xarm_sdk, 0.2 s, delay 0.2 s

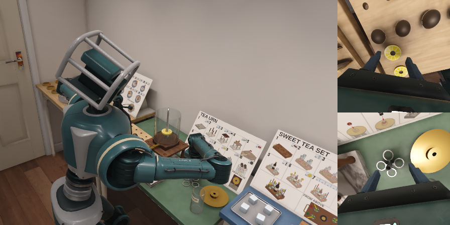R 483 -66 77, 14 4 -99, 21 -98 -1, 80. L 295 517 68, 0 0 -100, -32 -95 0, 68. Base. Camera -192 -808 907, 49 74 -45, 85 -52 7
right.set_servo_cartesian([482.8, -66.2, 77.0, -179.6, -8.1, 12.1])
right.set_gripper_position(615)
left.set_servo_cartesian([295.3, 516.6, 68.1, 179.8, 0.0, -18.9])
left.set_gripper_position(528)
base.move(0.0, 0.0, 0.0)

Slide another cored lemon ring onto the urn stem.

right.set_servo_cartesian([482.6, -66.4, 76.7, -179.6, -8.1, 12.2])
left.set_servo_cartesian([294.8, 518.8, 58.1, 179.8, 0.0, -17.9])
